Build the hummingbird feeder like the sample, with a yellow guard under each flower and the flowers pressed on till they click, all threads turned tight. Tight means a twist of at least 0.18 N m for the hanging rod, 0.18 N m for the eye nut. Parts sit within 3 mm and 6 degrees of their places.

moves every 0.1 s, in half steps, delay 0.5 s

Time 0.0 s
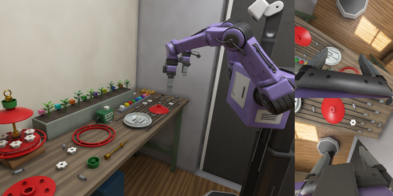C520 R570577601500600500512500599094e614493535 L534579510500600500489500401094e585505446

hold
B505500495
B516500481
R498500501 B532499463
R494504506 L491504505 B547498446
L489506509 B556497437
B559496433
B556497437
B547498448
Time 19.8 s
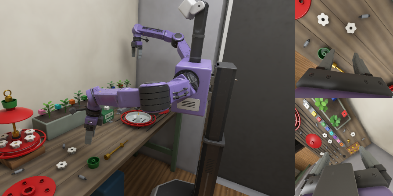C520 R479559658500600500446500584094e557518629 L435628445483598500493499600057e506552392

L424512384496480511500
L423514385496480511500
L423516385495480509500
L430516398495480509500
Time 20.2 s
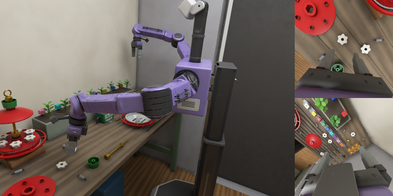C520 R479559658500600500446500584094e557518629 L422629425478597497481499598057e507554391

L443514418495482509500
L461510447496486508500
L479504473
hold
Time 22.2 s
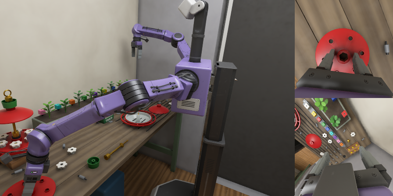C520 R479559658500600500446500584094e557518629 L397646386469594486458500591057e488556406

hold
hold
hold
hold
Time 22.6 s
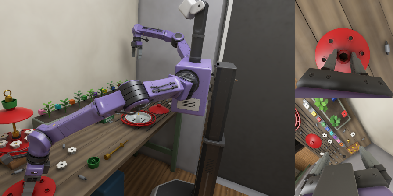C520 R479559658500600500446500584094e557518629 L397646386469594486458500591042e488556406

R517524515500502500460 L500462500
R535550528499504498460 L502428506e529474475
R551576542499508498460 L513416533500508500500
R558586548500510500476 L533436568500518500500
R558594548500510500500 L547458598500528500500
R553598545500510500500 L552470614500534500500
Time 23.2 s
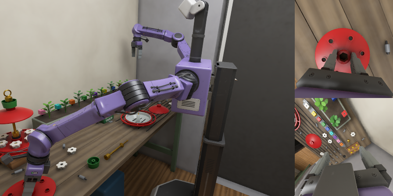C520 R479559658500600500446500584094e557518629 L397646386469594486458500591042e489556406

R551600542500510500500e550556534 L555476622502536499500
R551600542500510500500e548560531 L558478625502538499500
R552600543500510500500 L559478627502538499500
R551600542500510500500 L559478627500538500500
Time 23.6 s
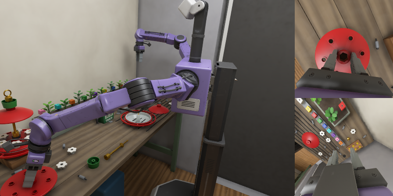C520 R486569663500600500450500586031e564522634 L400635391468594487462500592042e495552400

R549602540500510500500 L559480627500538500500
R546602540500510500500 L560484625502538499500
R545604538500510500500 L560486625502538499500
R545604538500510500500 L560488625502538499500
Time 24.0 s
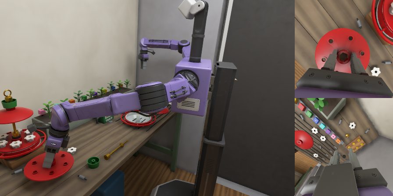C520 R495587671500600500455500589031e573532640 L409630411466594494482500598042e505553393

R545606538501510502500 L560488625500538500500
R543602535503510500500 L563490626500538497500
R535588528503510500500e507532505 L563492626500538497500e463462527
R527568522500508500500e498522504 L563494626502538499500
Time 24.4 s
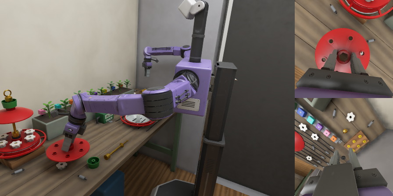C520 R504605678500600499461501592031e579541643 L419626433465594501505501600042e509556391

R515540513e497512502 L560494625502538499500
R507516505500502500500e498506501 L560496625502538499500
L562496627502538499500
L564500627502538499500
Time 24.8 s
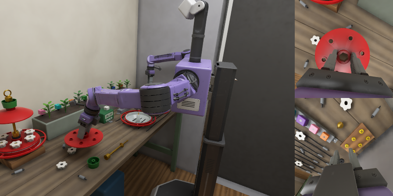C520 R512623685500600500466500594031e583548645 L430624455466594509527501596042e506552392

L563502626502538499500
L561506623502538499500e441468584
L553508606502534499500e451482574
R500500500 L541508582502530499500
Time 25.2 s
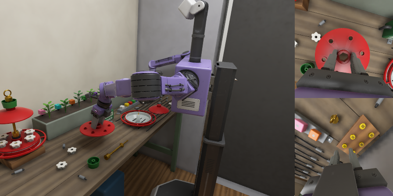C520 R515632688500600500470501595031e582551645 L440623476470594516548501588042e498544400

L525506549503520500500
hold
hold
hold
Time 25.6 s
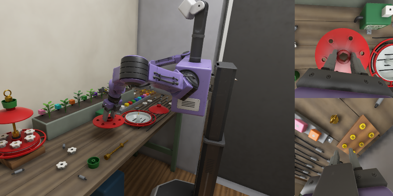C520 R515632688500600500470500595031e583551645 L451623498474594522566501575042e487535413

hold
L524498524
L551498549
L578496573497500500500
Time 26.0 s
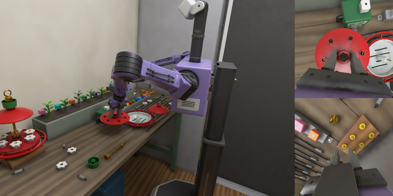C520 R515632688500600500470500595031e583551645 L456624509478594526576500565042e483534421

L589494585e474470597
L593496590
L595498588
L594502587502502499500
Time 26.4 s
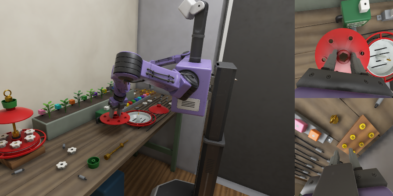C520 R515632688500600500470500595031e583551645 L457624509478594527576500565042e482534421

L591506584e495490613
L572508566
L546510543
L519522518
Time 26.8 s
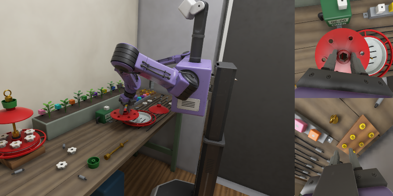C520 R515632688500600500470500595031e583551645 L471624523478594525576501565042e478528438

L507540505
L502556499
L499558498e484542522
L500540500e488532514
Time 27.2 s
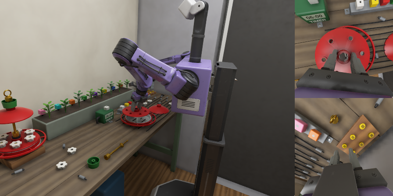C520 R515632688500600500470500595031e583551645 L487625538478594525576500565042e477526458

L499520498
hold
hold
hold
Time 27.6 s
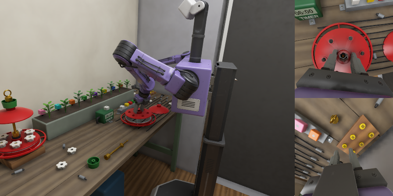C520 R515632687500600500470500595031e583551645 L490631540478594526576500565042e476529464

R494532502
R492562503
R492570503
R497552502 L500502500
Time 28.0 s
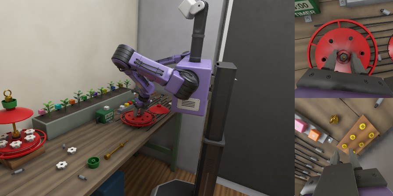C520 R515632688500600500470500595031e583551645 L490636540478594526576500565042e474532465

R497526500
R500510500501500502469 L500502500500500500512
R499502498501502502500
R500500500
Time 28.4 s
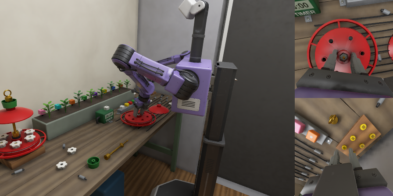C520 R515637688501600500470500595031e579550645 L490636540478594526576500565042e474532465

hold
hold
hold
hold
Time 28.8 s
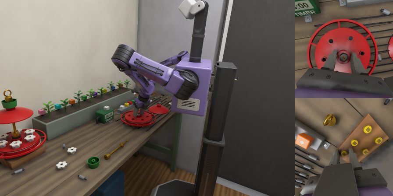C520 R514644688500600500470500595029e576551645 L490636540478594526576500565054e474532465

R500462500 L500466500
R501428494500498500500 L496436495500498500500
R497420467 L478432472499492498500
R494444431e556516500 L457456442496484498500e510474426
R488466397499500498500 L433480418493476495500e505490409
R484476383 L419490406494470492500e507498403
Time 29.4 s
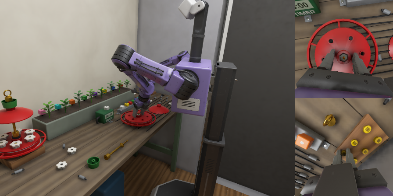C520 R514644688500600500471500596016e576551645 L490636540478594526576500565054e474533466

R485478374 L414494400493468491500e512502402
R487482373 L417496397493466491500e516506404
R488482372 L418500399491466492500e518510412
R488484372 L417502397493466491500e520514418
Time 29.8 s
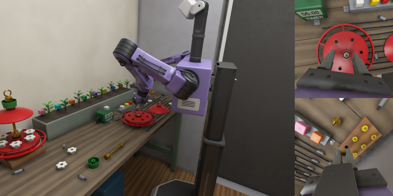C520 R514633684499600500470500595016e584551645 L487626536478594524574500568054e477526458

R486486371e493490501 L415506399493468491500e521518423
R486488371e480468503 L415506399495468491500e523520429
R487492370 L415508399494468492500e522522437
R487492370 L417508400495466491500e519524447
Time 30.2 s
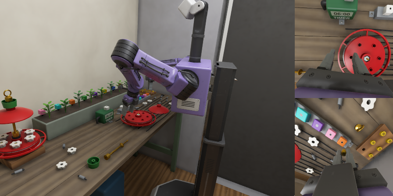C520 R511629663500600500470500595016e592559645 L472625520479596517560499580054e478526440

R488494372 L417510400494466489500e515524455
R486494371 L417510400497466490500e513524465
R486494371e416412484 L417514400497468490500e511524471
R486496369e406416474 L419516401497468490500e506524478
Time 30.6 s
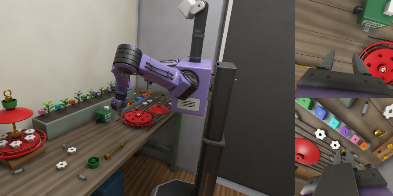C520 R508626641500600501470499595016e591558645 L458626502482598509543499590054e482529426

R486498369e401424468 L419518403497468490500e500524487
R486500369e398438461 L421518402497466490500e493524495
R486500369e395446453 L419522403498468491500
R487502370e393454444 L422524407500468490500
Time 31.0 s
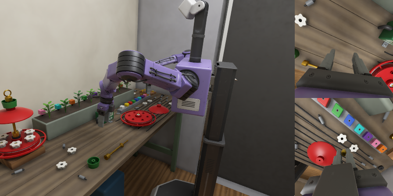C520 R506624619500600501470499595016e582546644 L443627485487599504524499597054e485534417

R486502369e393460434 L434524422501470492500
R486506369e394468426 L450520440499474493500
R486508369e397476418 L471512467499484496500
R487510373e403484416
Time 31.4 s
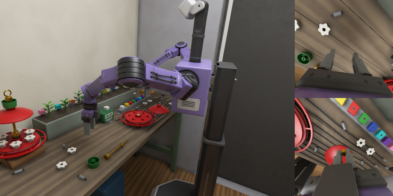C520 R503624596500600501470499595016e565532639 L429630467493600501504500600054e486538414

R490512391e419494423 L498500497500498500500
R493512414e439500439
R496508447
hold
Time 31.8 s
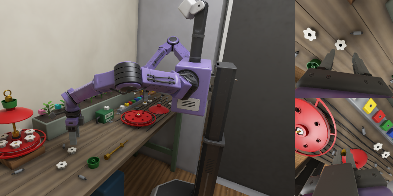C520 R501624574500600501470499595016e546524628 L416634453500600500486500599054e483543416

hold
hold
hold
R500522500
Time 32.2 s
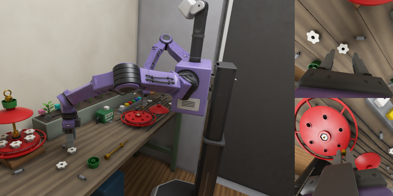C520 R499626555500600501470499595016e532522615 L415635451501600500482500598054e482543417

R500544500
R500558500
R500554500e475528491
R500536500
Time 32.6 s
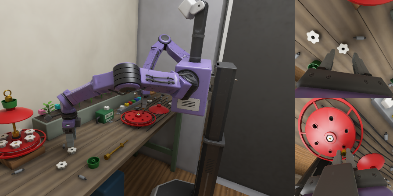C520 R498626552500600500470500595016e530522613 L415635451500600500482500598054e482543417

L501500502
hold
hold
hold
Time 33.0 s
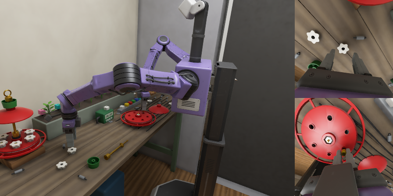C520 R498632552500600500470500595016e527525611 L415635451500600500482500598054e482543417

L496534495
L493562491
L493570491
L495552497
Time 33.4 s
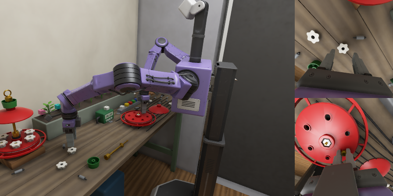C520 R498636552500600500470500595016e525527611 L415635451500600500482500598054e482543417

L499526498
R501502502500500500512 L500512500500500503460
L500502500498502501460
L500502500500502500462
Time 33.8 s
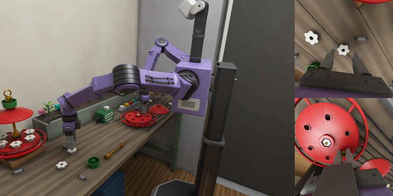C520 R498636552500600500470500595016e525527611 L415639450500600500482500598054e481545418

hold
L500502500
hold
hold
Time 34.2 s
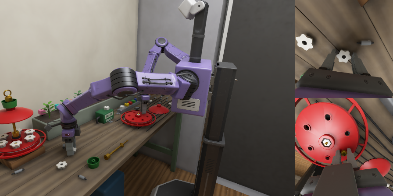C520 R498636552500600500470500595028e525527611 L414646450500600500482500598038e479548419

R500472500 L500462500
R499446506500500500503 L504428505
R502442534e549474540 L522420528500508500500
R506460572e562490563 L549442556500516500500
R507478606e577506582 L570462582500526500500e514472492
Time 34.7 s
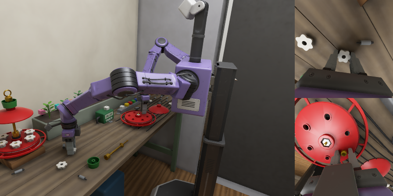C520 R499636552500600500470500595028e525527611 L414646450500600500483500599038e479548419

R504486624e589514585 L577466598499532498500e510472497
R504490632e598522583 L583468603499536498500
R504492632e601530576 L585468601500538500500
R507494632 L586470603502538499500
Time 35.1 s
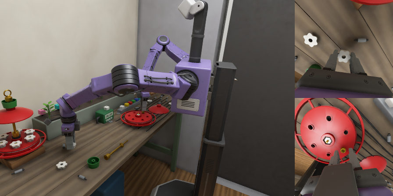C520 R498629553500600500470500595031e529524613 L414637451500600500484500599038e481544417

R507496632 L586470603502536499500
R507498635e595542547 L584474604500536497500
R505500636e592548540 L584476604500536500500
R505500636e584552533 L586480603502536499500
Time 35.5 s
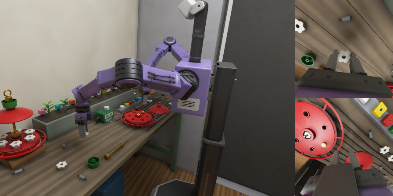C520 R499626573500600499470501595031e544526628 L427631466500600500502500600038e484539416

R507502635e575552525 L587480604502536499500
R505502633e565548518 L586482603502536499500
R505504633e555546512 L587486604500536500500
R505504636 L584490604500536500500
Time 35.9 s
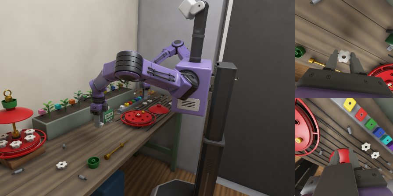C520 R500625596500600499470501595031e562532638 L442626484500600500524500597038e483533421

R505506636 L586494606502536499500
R505506636 L586498606502536499500e486496592
R505508636 L587502605502536499500e488502598
R505508636 L586506603502536499500e492508600
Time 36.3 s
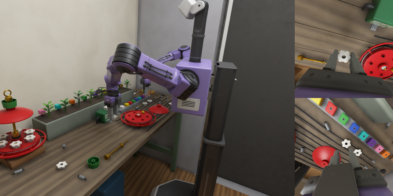C520 R501625619500600499470501595031e576541644 L457622502500600500545500589038e480528432

R505510636 L584512604502536499500e498512608
R504512634 L584520604502536499500e504522612
R504514634 L582526601500536500500e508528611
R504516634 L570526585502534499500
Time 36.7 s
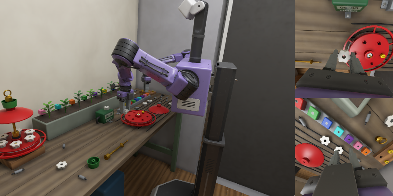C520 R502626642500600499470501595031e583548645 L473621521500600500563501577038e478525448

R503518630 L552524566503528500500
R502516610 L528516536503518500500
R500514584 L511508517
R498508550
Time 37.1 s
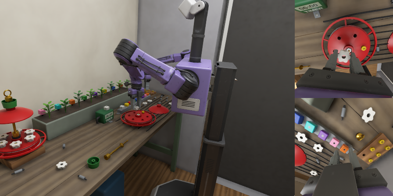C520 R503628665501600499470501595031e580548645 L488623539500600499579500561038e477527467

hold
hold
hold
R500498500501500502500
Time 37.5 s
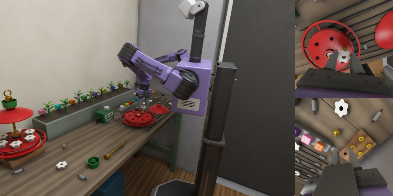C520 R505631688501600499470502595031e570548644 L498627552500600500589500546038e479532481

hold
hold
L499514498
L498530497
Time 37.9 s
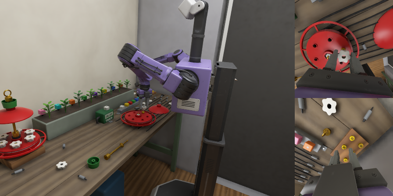C520 R505632694500600499470501595031e565549644 L499627552500600500589500546038e479532481

L498540497
L499540498
L500538500
L500536500
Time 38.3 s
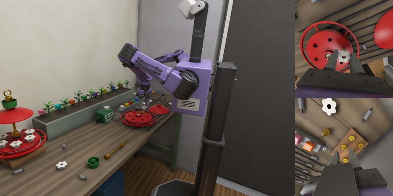C520 R505632694500600500470500595031e566549644 L498627552500600500589500546038e479532481

L502528499
L500516500
L500502500
L500490500
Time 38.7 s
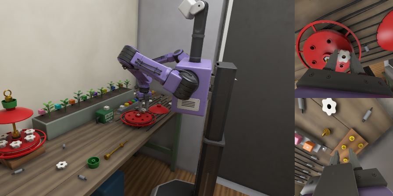C520 R505632694500600500470500595031e566549644 L498633552500600500589500546038e478535483

L500486500
hold
R500498497 L500492497500500500500
hold
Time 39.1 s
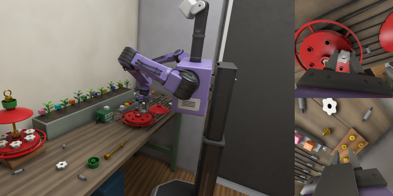C520 R505632694500600500470500595031e566549644 L498636552499600500589500546036e478536484

hold
hold
R501534502
R503562500
